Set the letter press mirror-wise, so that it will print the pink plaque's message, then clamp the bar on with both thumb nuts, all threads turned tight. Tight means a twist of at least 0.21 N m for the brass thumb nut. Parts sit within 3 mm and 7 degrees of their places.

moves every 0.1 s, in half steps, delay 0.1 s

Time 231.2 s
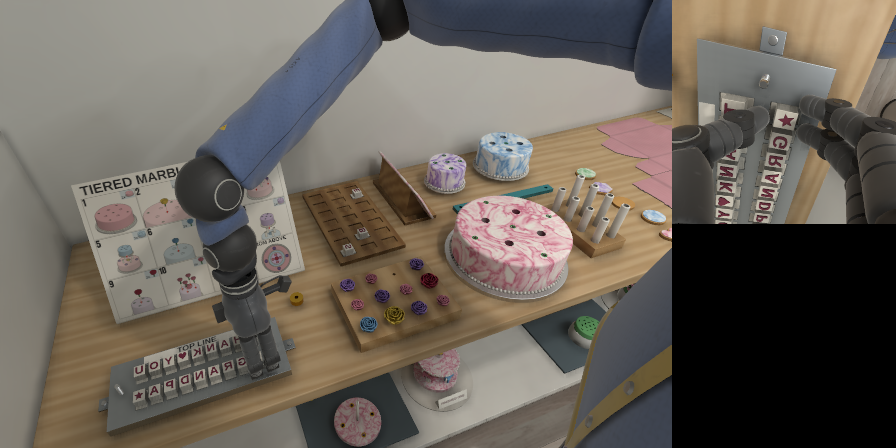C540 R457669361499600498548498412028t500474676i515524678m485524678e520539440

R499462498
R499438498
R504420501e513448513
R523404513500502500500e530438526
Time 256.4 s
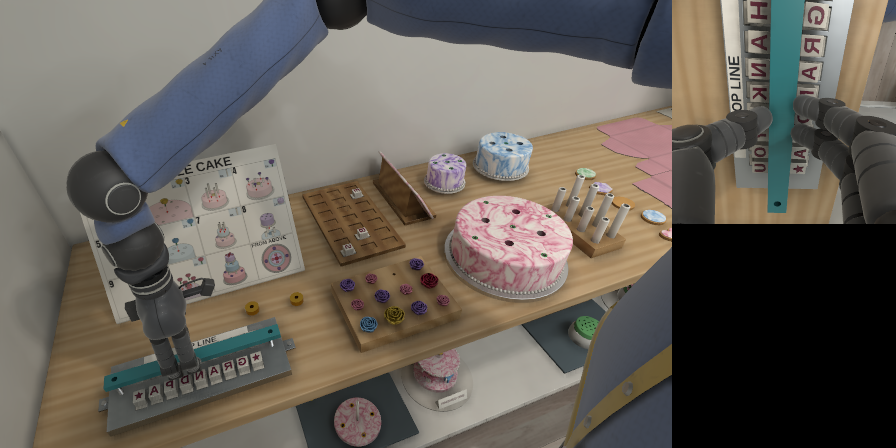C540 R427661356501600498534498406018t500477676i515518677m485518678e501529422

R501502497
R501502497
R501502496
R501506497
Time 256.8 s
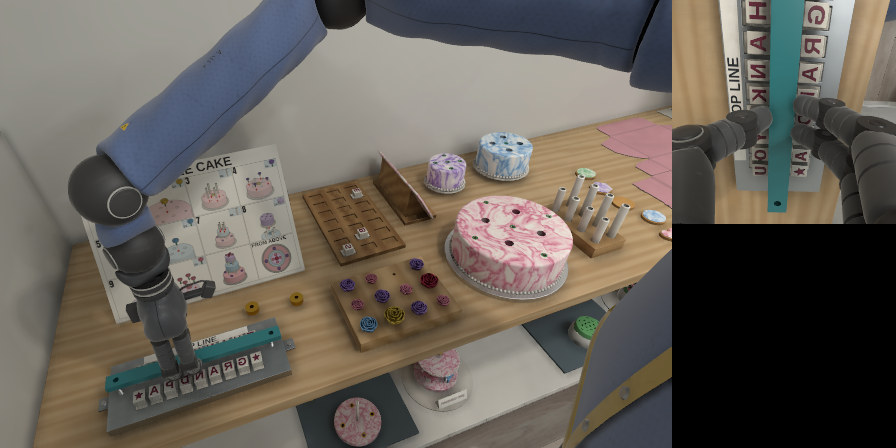C540 R427663356501600498533498406018t500477676i515518677m485518678e500529421

hold
hold
R499498496
R499492496
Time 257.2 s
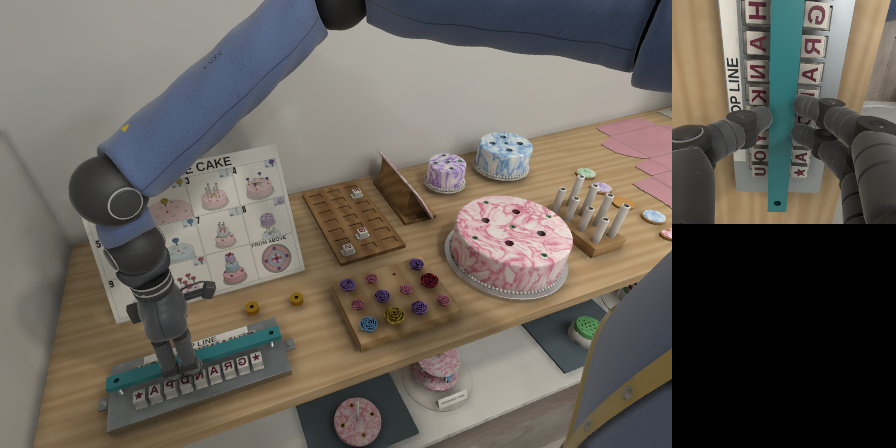C540 R427663356501600498533498406018t500477676i515518677m485518677e500529421

R501488497
R501484497
hold
hold
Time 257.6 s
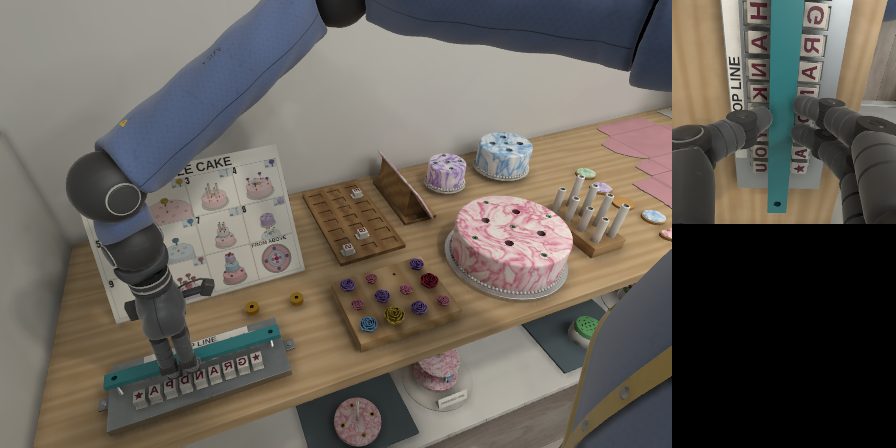C540 R427661356501600498533498406018t500477676i515517677m485518677e501528421

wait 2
R499498496
R498500492501498502500
R498502492
R501502496
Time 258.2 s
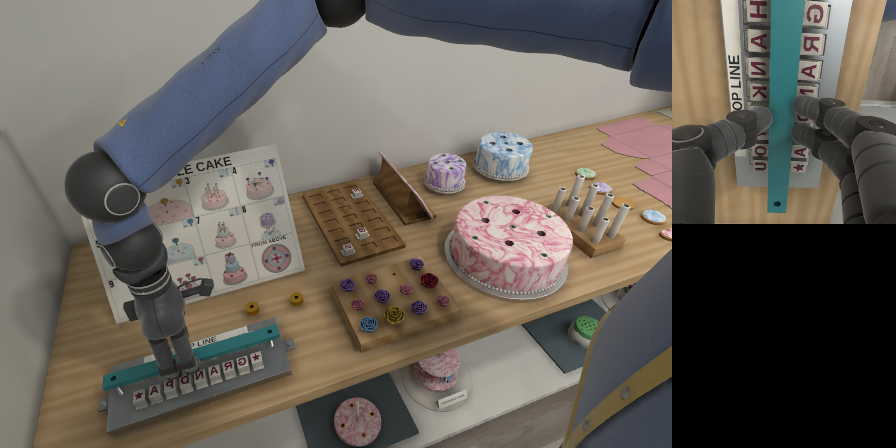C540 R426661356500600498534498406018t500477676i515517677m485518677e500528421

hold
hold
hold
R499498498
R499498498501500497500
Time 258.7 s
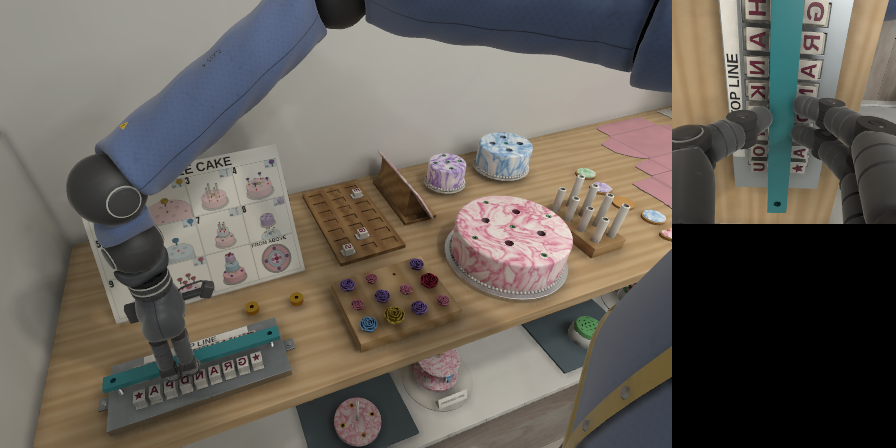C540 R426662355500600498534498406018t500477676i515517677m485518677e500529421

R499500496
R499500496
R501500497
R501500497
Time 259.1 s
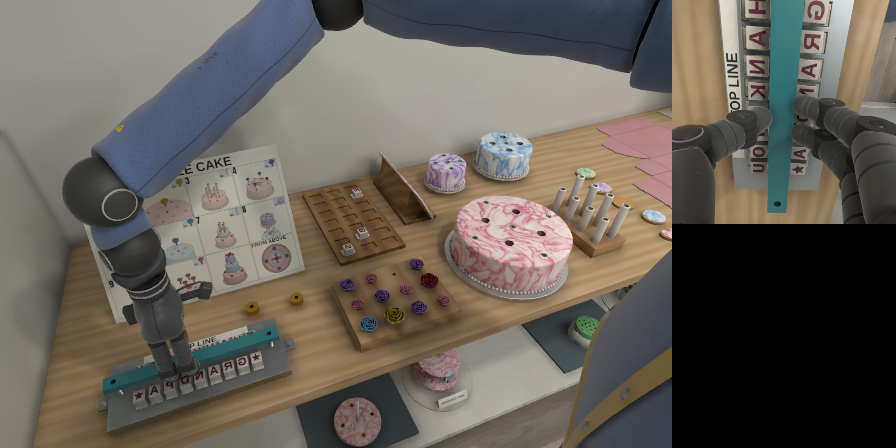C540 R426662355501600499534498406018t500477676i515517677m485518677e499529420

R501504497
R499504498
hold
hold
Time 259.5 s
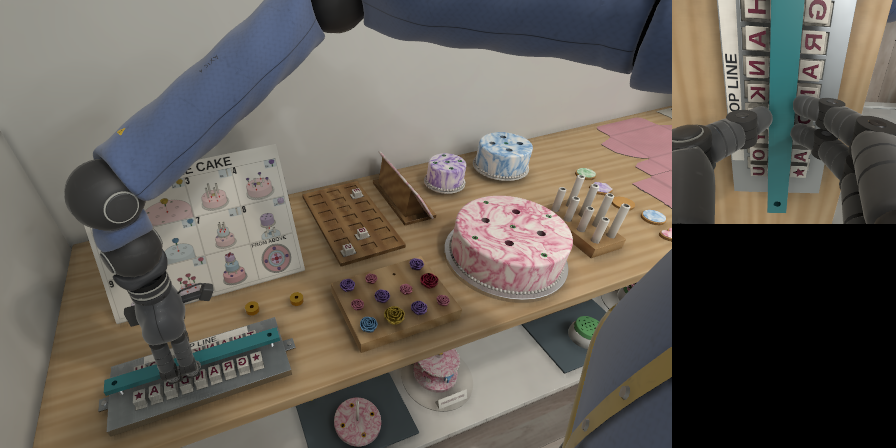C540 R426664356501600499534498406018t500477676i515517677m485518677e499530420

hold
R501502497
R501506497
R501506497
R501502497
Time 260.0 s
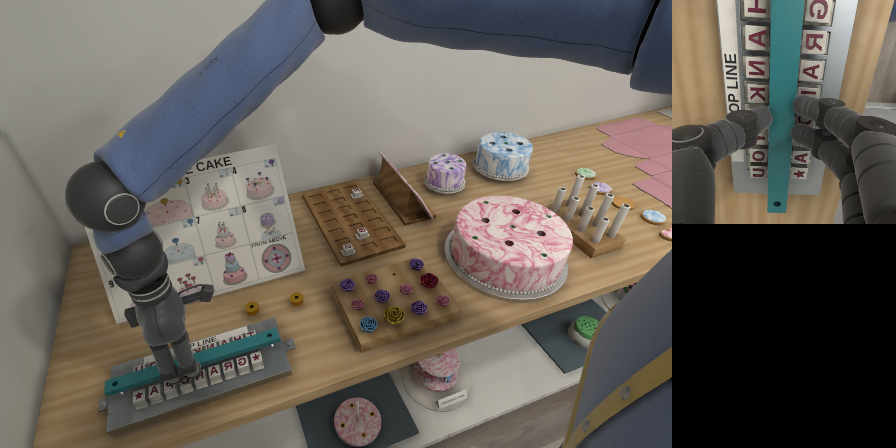C540 R426665356501600499534498406018t500477676i515517677m485518677e499530420

hold
hold
hold
Rt500514495i500489496m500489496
Rt500501500i500499500m500499500
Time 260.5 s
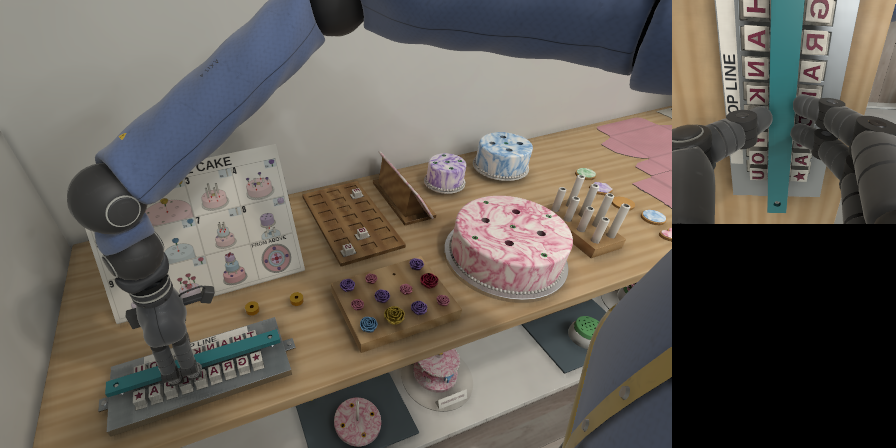C540 R426665356501600499534498406018t500477676i515518677m485518677e499531420

Rt500499500i500501500m500501500
Rt500498500i500503500m500503500
Rt500497499i500504499m500503499
Rt500490500i500513500m500512500
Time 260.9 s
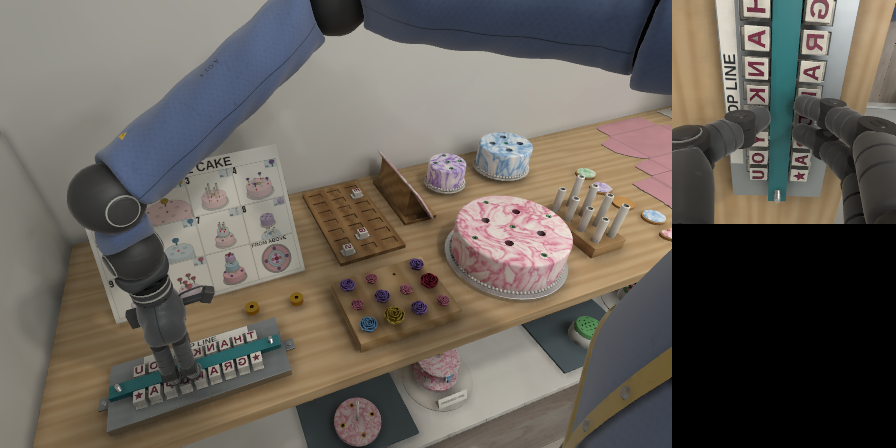C540 R426665356501600499534498406022t500475676i515520678m485520678e499531420

Rt500492500m500512500
hold
hold
Ri500502500
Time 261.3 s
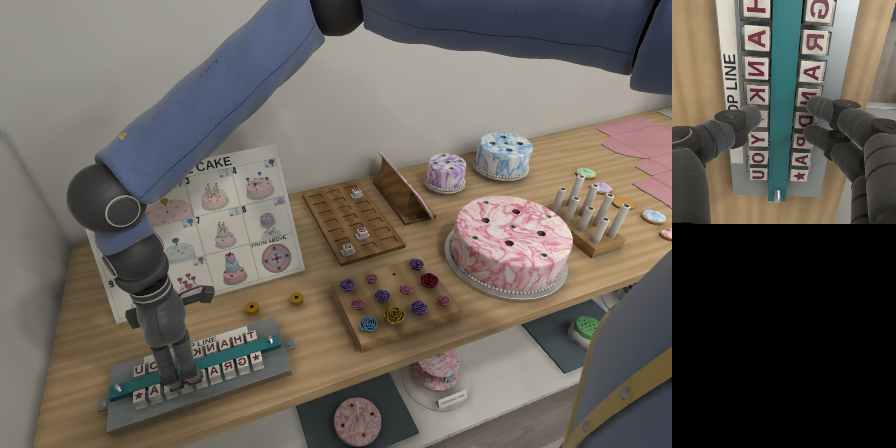C540 R426665356501600499534498406042t500467676i515531678m485532678e499531420

hold
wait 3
R502492499
R503478503
R511466515500494500500
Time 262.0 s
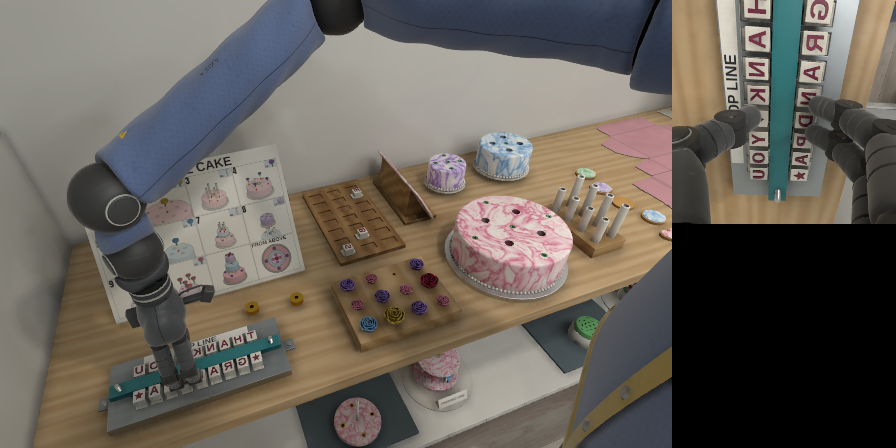C540 R426664356501600499534498406044t500466676i515533678m485532678e499531420

R524464534500482500500
R534472552500460500500e533460536
R540484565501432502500e538454538
R541490567501414502500e536454534
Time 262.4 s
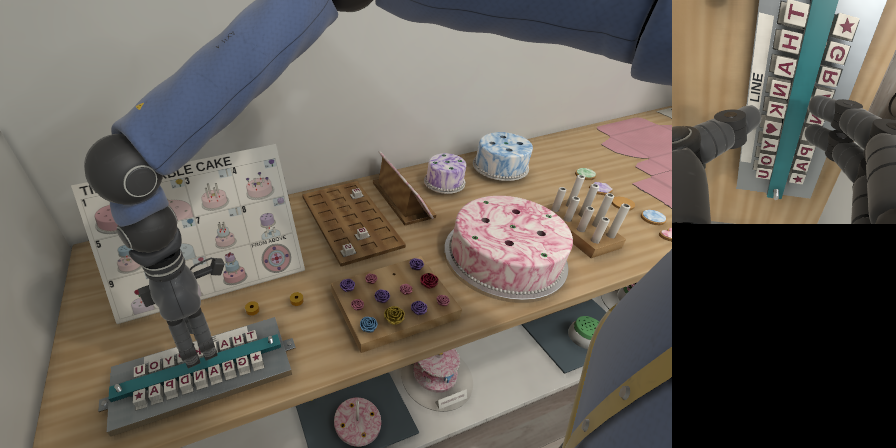C540 R431658365501600499553499415044t500466676i515533678m485533678e505524426

R543496566502408499500e535456531
R541496569502406499500e537456530
R543498568500406500500e540464531
R541500567500420500500e542466533
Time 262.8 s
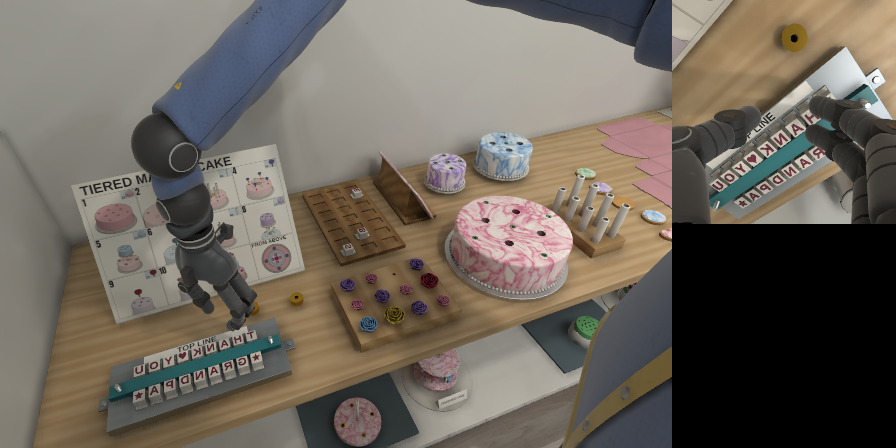C540 R440658380500600500595500468044t500466676i515533678m485533678e513514433

R541508562500442500500e543488534
R531514551500466500500e545522540
R522522535500484500500e534540533
R512522517e513534515
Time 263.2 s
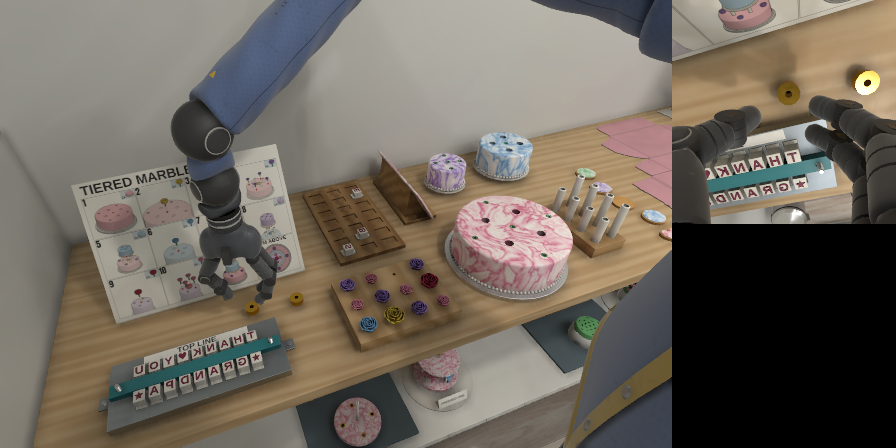C540 R448660392500600500600500505044t500466676i515533678m485533678e522511440

hold
hold
R501496496
hold
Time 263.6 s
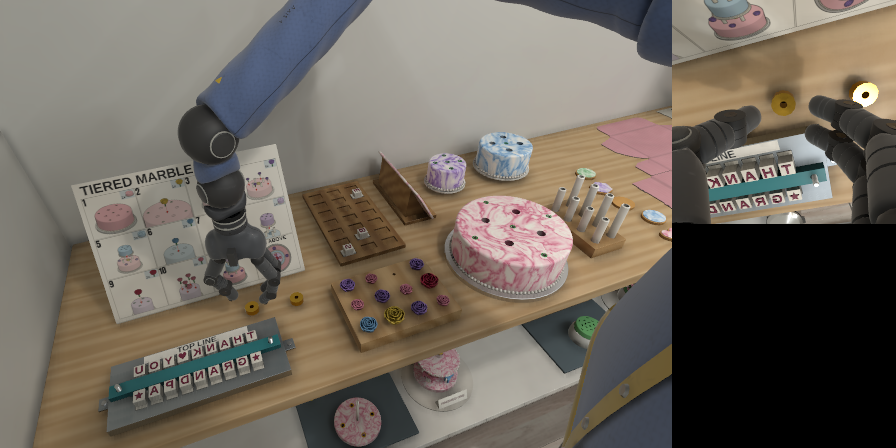C540 R449663394500600500600500506044t500466676i515533678m485533678e524514442

hold
hold
R499512498500504500500
R497526497500506500500
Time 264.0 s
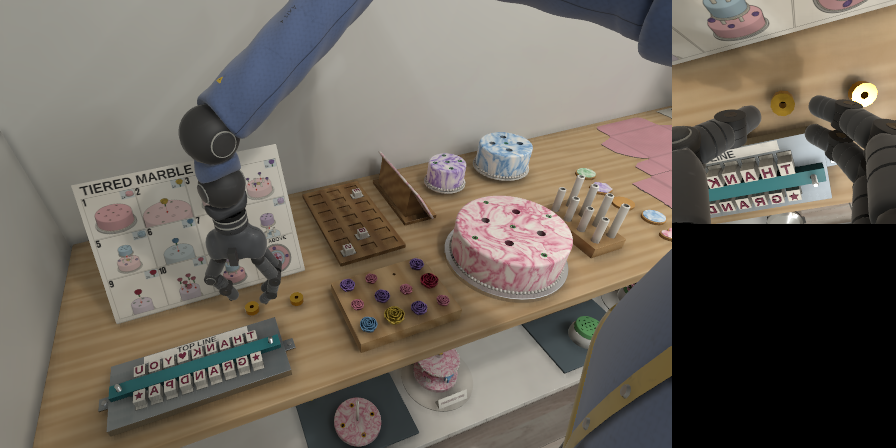C540 R449663394500600500600500505044t500466676i515533678m485533678e524514442

R497536497500508500500
R499534498500506500500
R501528497
R501518497
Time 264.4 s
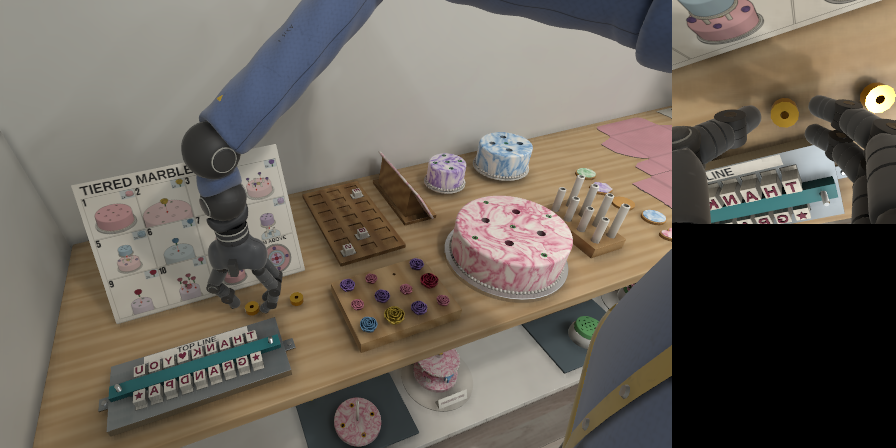C540 R448671394501600500600499501044t500466676i515533678m485533678e523520442

R501510496
R501502497
hold
hold
Rt500503500i500497500m500497500
